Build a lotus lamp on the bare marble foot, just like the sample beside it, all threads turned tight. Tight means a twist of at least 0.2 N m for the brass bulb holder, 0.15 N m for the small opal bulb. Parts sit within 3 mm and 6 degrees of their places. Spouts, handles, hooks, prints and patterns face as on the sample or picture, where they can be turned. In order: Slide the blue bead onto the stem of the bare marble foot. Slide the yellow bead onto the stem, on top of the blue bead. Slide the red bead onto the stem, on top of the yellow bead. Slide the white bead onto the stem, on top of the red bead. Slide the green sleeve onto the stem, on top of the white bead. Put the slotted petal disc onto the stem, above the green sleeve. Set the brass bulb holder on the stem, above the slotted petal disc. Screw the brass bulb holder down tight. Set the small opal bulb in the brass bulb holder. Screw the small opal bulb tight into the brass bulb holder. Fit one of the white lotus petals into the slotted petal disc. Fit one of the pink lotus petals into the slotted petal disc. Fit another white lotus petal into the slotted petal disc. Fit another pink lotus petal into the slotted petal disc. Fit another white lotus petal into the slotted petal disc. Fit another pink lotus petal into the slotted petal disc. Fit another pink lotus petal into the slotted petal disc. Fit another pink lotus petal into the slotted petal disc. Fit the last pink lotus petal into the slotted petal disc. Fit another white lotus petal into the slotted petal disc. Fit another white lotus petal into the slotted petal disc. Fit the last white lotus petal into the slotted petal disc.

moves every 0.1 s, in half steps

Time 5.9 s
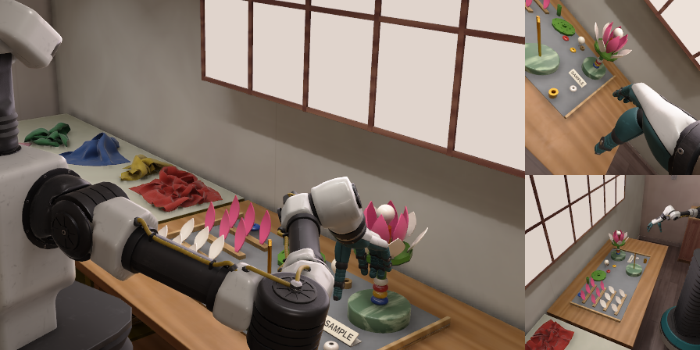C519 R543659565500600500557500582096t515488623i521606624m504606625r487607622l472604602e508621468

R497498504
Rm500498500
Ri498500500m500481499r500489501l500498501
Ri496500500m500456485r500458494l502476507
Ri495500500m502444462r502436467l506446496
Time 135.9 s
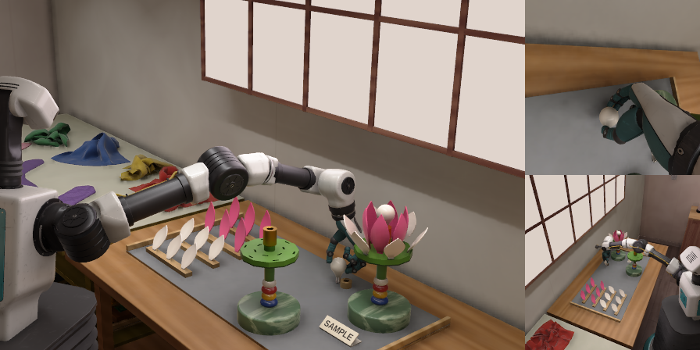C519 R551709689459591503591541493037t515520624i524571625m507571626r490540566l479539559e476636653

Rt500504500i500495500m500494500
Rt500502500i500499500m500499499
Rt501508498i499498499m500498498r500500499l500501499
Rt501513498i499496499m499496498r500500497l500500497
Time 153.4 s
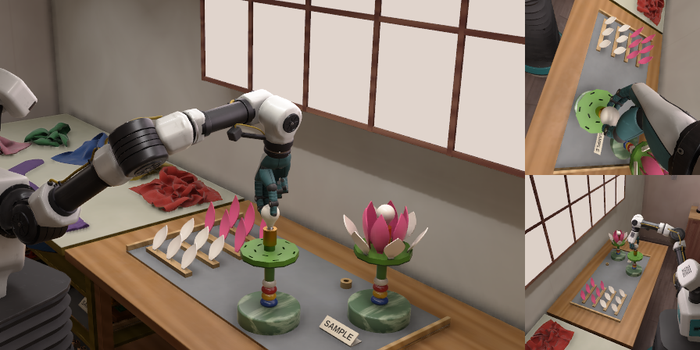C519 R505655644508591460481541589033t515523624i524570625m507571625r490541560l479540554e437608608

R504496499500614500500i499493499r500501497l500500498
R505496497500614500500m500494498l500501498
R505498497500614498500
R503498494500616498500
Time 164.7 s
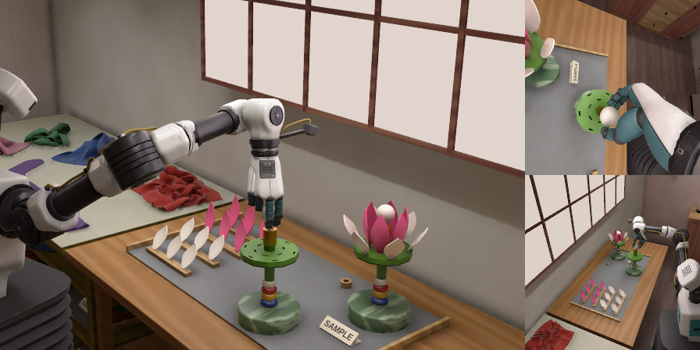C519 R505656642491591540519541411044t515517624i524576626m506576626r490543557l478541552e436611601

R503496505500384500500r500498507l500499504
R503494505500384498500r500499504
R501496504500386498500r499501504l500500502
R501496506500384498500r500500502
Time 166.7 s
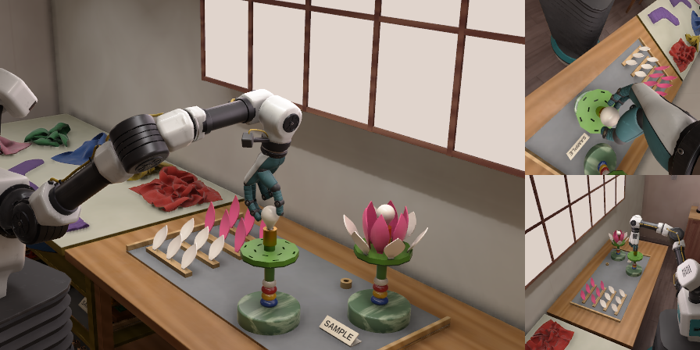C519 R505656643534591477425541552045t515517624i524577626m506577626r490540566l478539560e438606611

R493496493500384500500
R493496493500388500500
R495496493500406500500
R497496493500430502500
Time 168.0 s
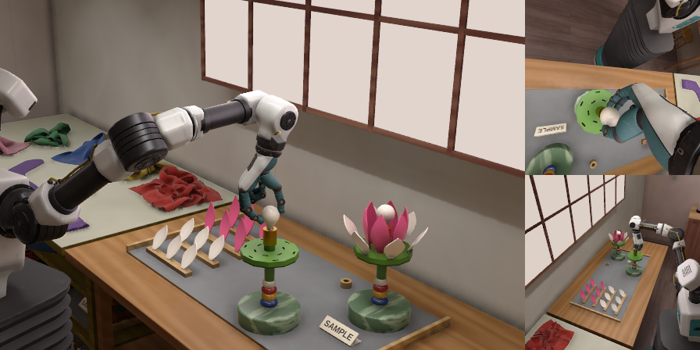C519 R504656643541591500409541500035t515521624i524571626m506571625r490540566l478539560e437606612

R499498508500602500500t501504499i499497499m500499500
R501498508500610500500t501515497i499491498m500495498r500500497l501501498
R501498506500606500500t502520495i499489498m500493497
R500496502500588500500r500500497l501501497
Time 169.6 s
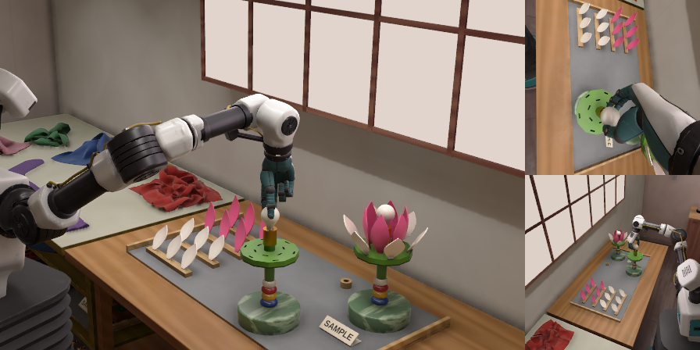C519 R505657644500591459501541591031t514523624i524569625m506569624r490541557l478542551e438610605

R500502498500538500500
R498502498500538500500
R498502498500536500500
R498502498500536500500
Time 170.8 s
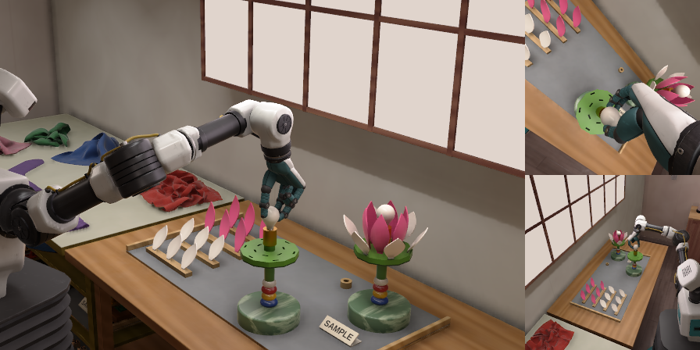C519 R505657644471591471564541565031t512523624i524568625m506570624r490543556l478542551e438615598

R496502497500520500500
R496502497500516500500t510527492
R496502497500514500500
R496502497498514500500
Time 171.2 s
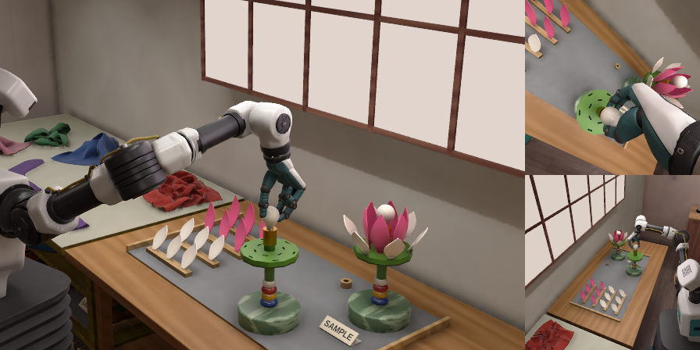C519 R505657644468591474570541558031t512523624i525568625m506570624r490543556l478542551e438616598

R496502497500512500500
R496496499500498500500
Rt512527492i497487497
hold
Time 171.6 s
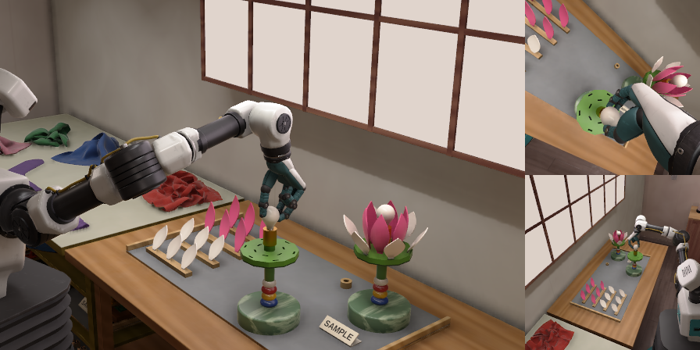C519 R505657643468591474570541558031t513523624i524569625m506570624r490543556l478542551e438616598

hold
hold
R496496499500496498500t509521494i498489497m499491497
R496494499498490498500t503507499i499496499m500497499
R496492499498488498500t500499500i500501500m500501500
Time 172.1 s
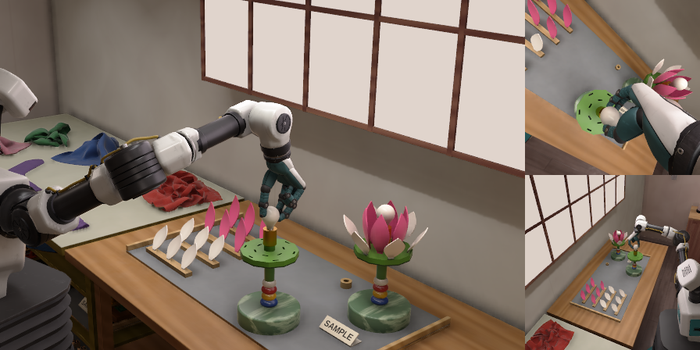C519 R505656643470591473568541562032t513523624i524570626m506571625r490543556l478542551e438616597

R496488499498492498500t500497500i500503500m500503500
R496480499500500500500t500495500i500505500m500505500
R496470499500508500500t501486500i499515500m500514500r500499502l500498504
R496448499500502498500t501489500i499515499m500515500r500498506l500499503
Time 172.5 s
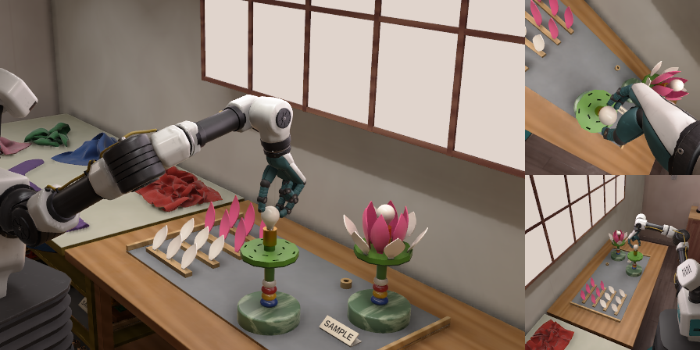C519 R505653643470591473568541561051t514514624i524580626m506580625r490542557l478541552e437613599

R492430501501492492500i499511499m500510500r500499504l501498506
R486414502504482476500t501498500i500501499m500501500r500499503
R478414500508478461500i500497500m500497500r500500502l500500503
R472410500510476449500l500500502
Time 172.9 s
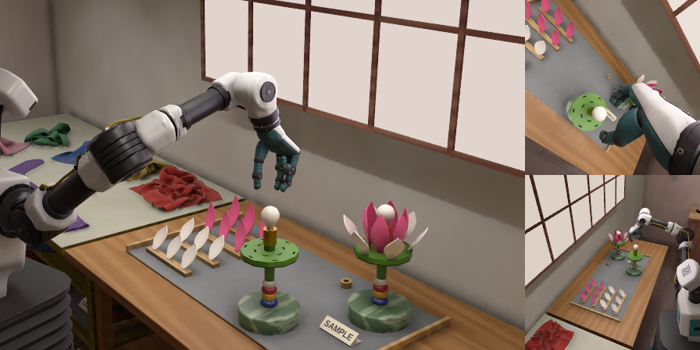C519 R504637644491596473566526570060t515509624i524585625m506585625r490541562l478540557e431607598

R468412499511476445500r500500502l500500502
R469416501511476445500r500500502
R471424502510478449500r500500502
R477440502508484461500r500500502
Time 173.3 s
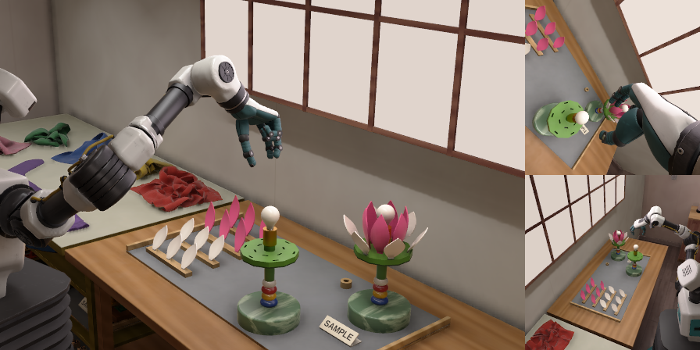C519 R500622644529594481559498581060t515509624i524584625m506584625r490541564l478540559e425614583

R484458501506490475500l501499501
R489478502502494486500r500499501
R494490501r500499501
hold
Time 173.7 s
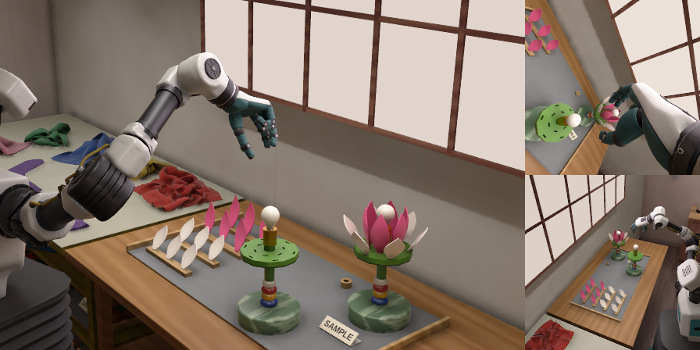C519 R499618644538591484555492583060t515509624i524584625m506584625r490540566l479539560e424618580

hold
R500496500500502500500
R504496503502506500500
R515494508506512501500
R526494514512520502500
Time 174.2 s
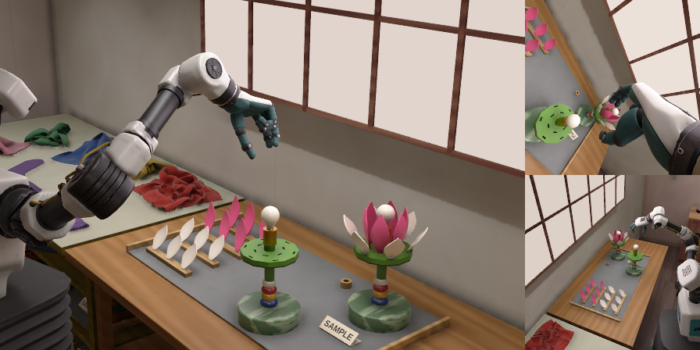C519 R500618645537592484559491581060t515509624i524584625m506584625r490540566l479539560e424617581

R539492520516528501500
R548490528518534499500
R555488533521536495500
R560488540523538494500
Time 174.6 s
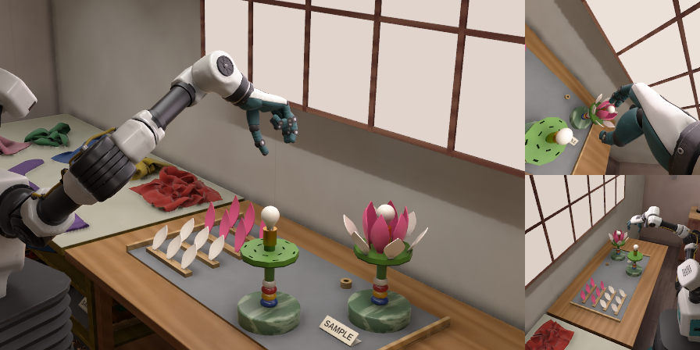C519 R510617650534593488574482564060t515509624i524584625m506584625r490540566l479539560e425610587

R563488547526536492500
R563488552526532490500
R556488555524528490500
R550490555522522489500
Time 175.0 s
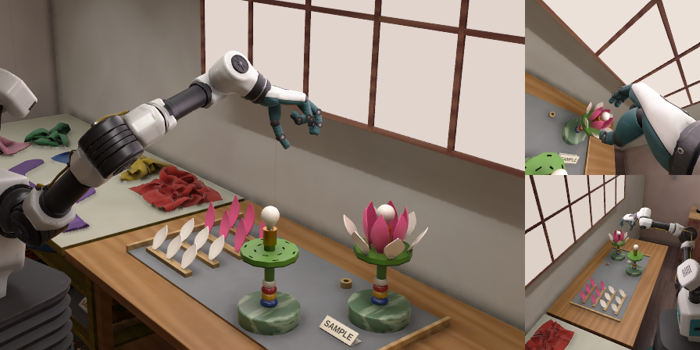C519 R523615660537593495585469542060t515509624i524584625m506584625r490540566l479539560e427603599

R540492551518516491500
R531496545516512490500
R521496536511508494500
R511496520507504495500
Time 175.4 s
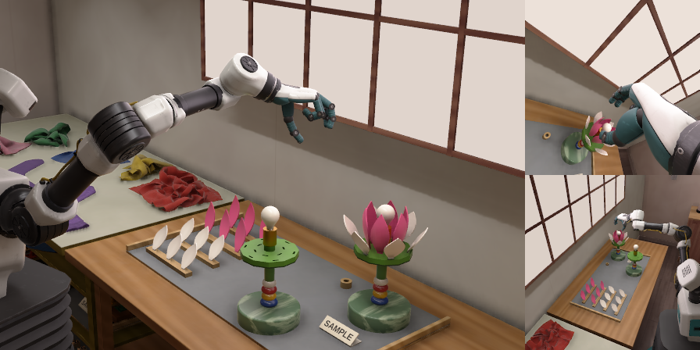C519 R530615670541591501587461531060t515509624i524584625m506584625r490540566l479539560e429599608

hold
hold
R496496499
hold
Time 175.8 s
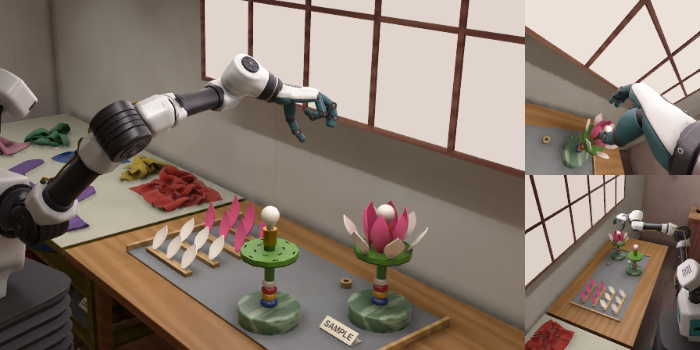C519 R531615671542591502586459530060t515509624i524584625m506584625r490540566l479539560e429599609

hold
B501503499
B503513495
B506527489
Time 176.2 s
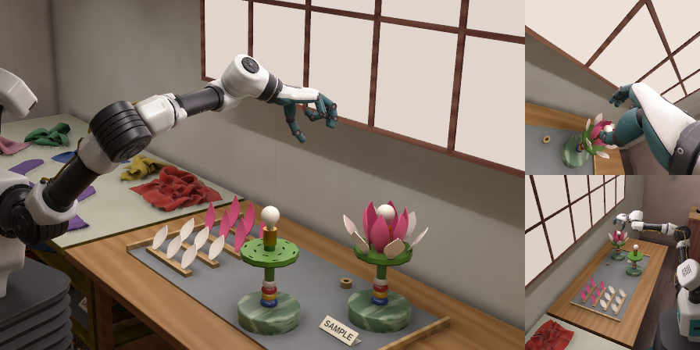C519 R531616670542591502587459529060t515509624i524584625m506584625r490540566l479539560e428599610

B509540483
B512551479
B514558477
B515560476
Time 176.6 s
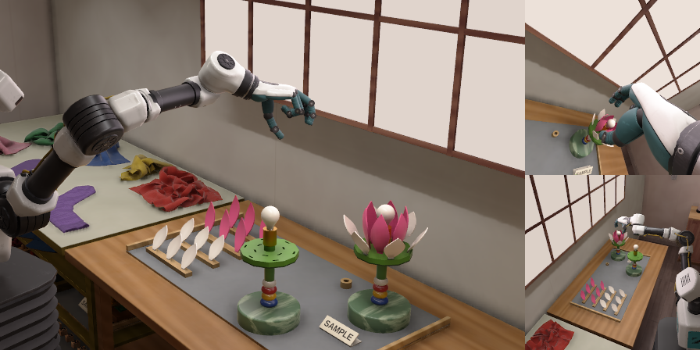C519 R516615676542591499588459524060t515509624i524584625m506584625r490540566l479539560e411599620

B514557477
B512551479
B510543482
B507532486
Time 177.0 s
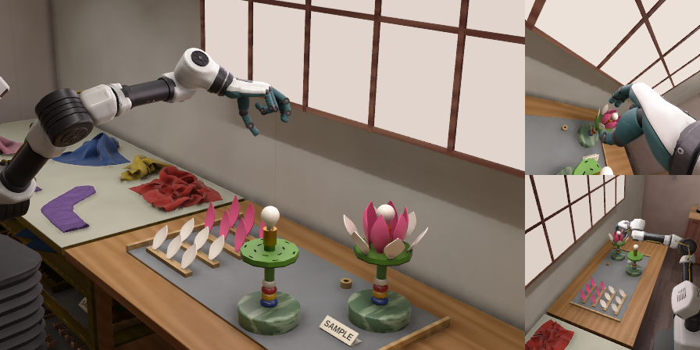C519 R503615682542591497589459519060t515509624i524584625m506584625r490540566l479539560e395600632

B504518492
hold
hold
hold
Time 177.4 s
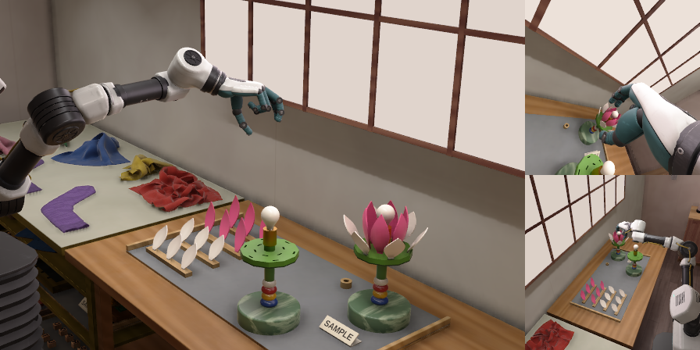C519 R501615682542591496590459517060t515509624i524584625m506584625r490540566l479539560e391600635

hold
hold
hold
hold
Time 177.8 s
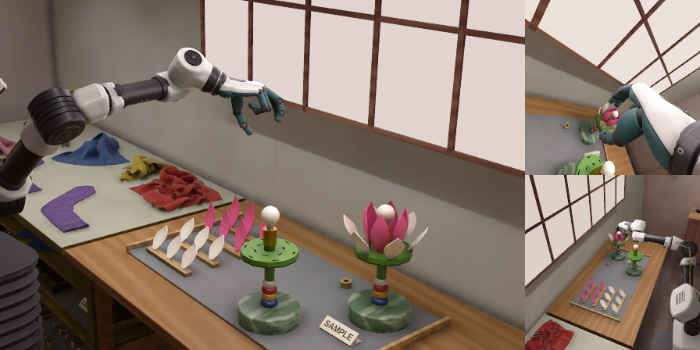C519 R500615682542591496590459517060t515509624i524584625m506584625r490540566l479539560e391599635

hold
R493506495500496500500
R485516496500490498500
R475530492500484498500
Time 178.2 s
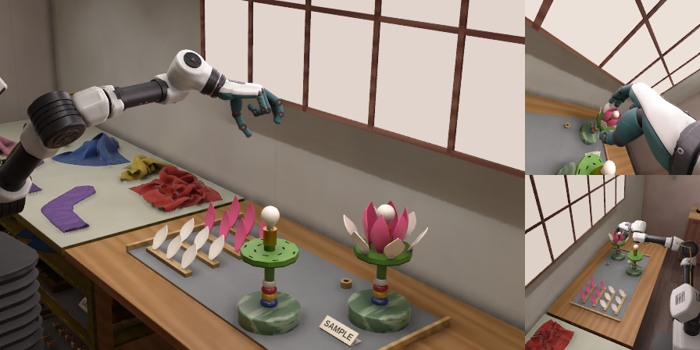C519 R500617682542591497589459520060t515509624i524584625m506584625r490540566l479539560e391601632

R469538489501478496500
R469542489501478496500
R473540492501480496500
R478530497498484498500
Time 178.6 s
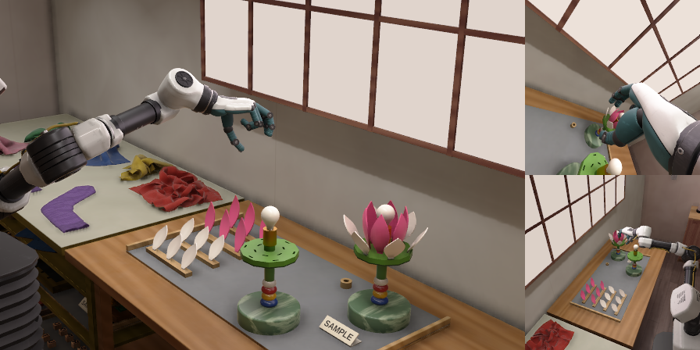C519 R495625680545589504584456531060t515509624i524584625m506584625r490540566l479539560e395618618

R484518499498490500500
R490506500
R494500501500498500500
hold
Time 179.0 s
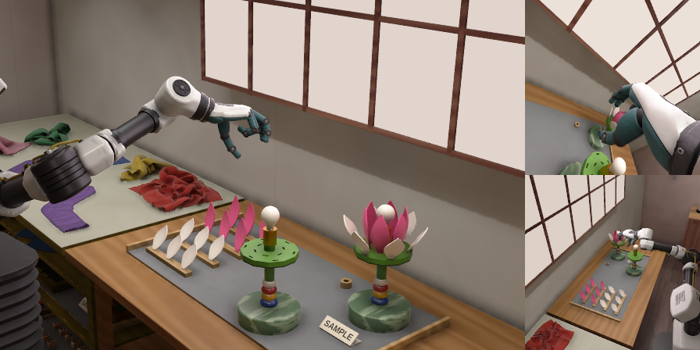C519 R493628680545589505583456536060t515509624i524584625m506584625r490540566l479539560e397624615

hold
hold
hold
R497500504
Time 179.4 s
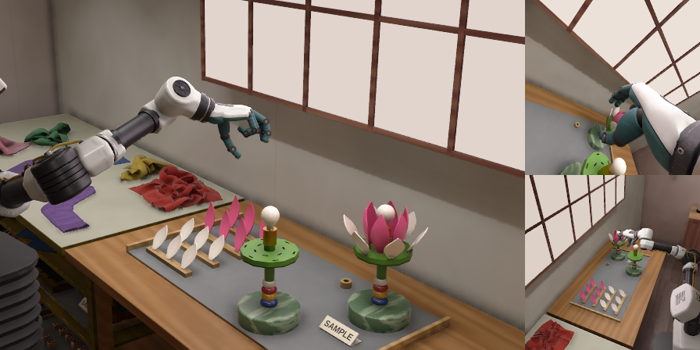C519 R493628680545589505583456536060t515509624i524584625m506584625r490540566l479539560e397625615

R501522516500498500500
R507560535498496500500
R508592554498492500500
R505598559500492500500
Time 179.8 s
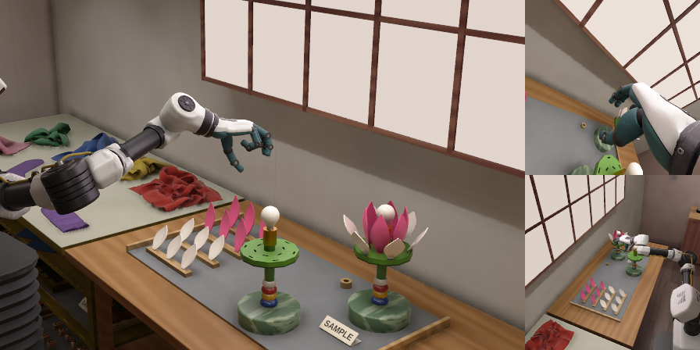C519 R495641687545589506581457539060t515509624i524584625m506584625r490540566l479539560e401631616

R499574546502492500500
R494538525
hold
hold
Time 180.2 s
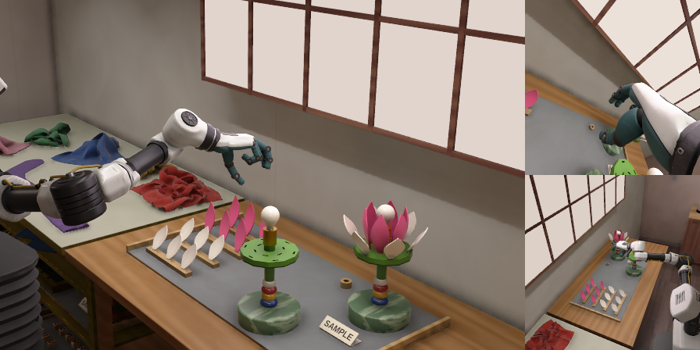C519 R494649692544589508580457541060t515509624i524584625m506584625r490540566l479539560e404637616

hold
hold
hold
R491506503497498506500
R483520507496496515500
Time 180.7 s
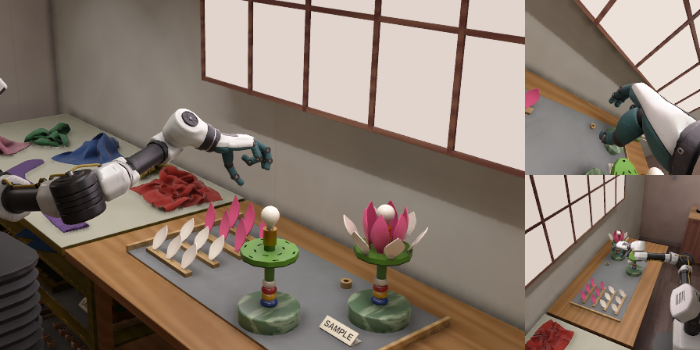C519 R494650692542590507581459542060t515509624i524584625m506584625r490540566l479539560e404637616

R471538516493494529500
R464552521492492539500
R457564526489492543500
R455570525489492545500
